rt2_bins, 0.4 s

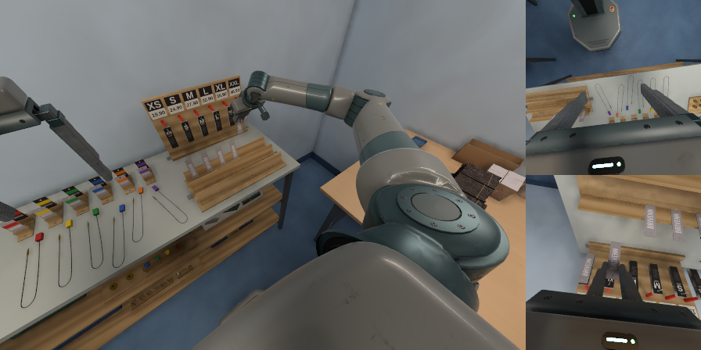R 775 -396 181, 65 -1 -76, 1 100 0, 27. L 473 130 373, 0 0 -100, 0 100 0, 128. Base. Camera 119 -48 620, 53 -39 -75, -60 -80 0

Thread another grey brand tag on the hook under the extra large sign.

0 133 127 127 128 122 128 206 128 128 128 128 128 128 0 128 128 128
